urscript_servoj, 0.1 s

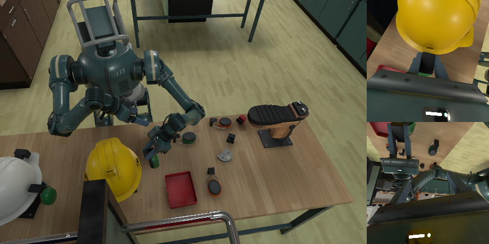R joints 83 -5 -40 82 -91 99 145, 398 138 354, -15 64 -75, -89 -43 -19, 92. L joints 53 37 -25 102 -93 98 -29, 485 151 210, 14 -63 -76, -98 -21 0, 31. Torso joints 318. Base. Camera 1004 187 1087, -60 13 -79, 16 99 4
servoj([1.4546, -0.0838, -0.7011, 1.4278, -1.5859, 1.7353, 2.5252]) # right
rq_move(41) # right
servoj([0.9305, 0.6420, -0.4317, 1.7839, -1.6179, 1.7139, -0.5117]) # left
rq_move(182) # left
set_torso([0.318])
set_base([0.000, 0.000, 0.0000])

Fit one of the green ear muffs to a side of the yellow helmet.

servoj([1.4540, -0.0827, -0.7006, 1.4288, -1.5855, 1.7355, 2.5251]) # right
servoj([0.9384, 0.6156, -0.4561, 1.7893, -1.6400, 1.7007, -0.4879]) # left
rq_move(255) # left
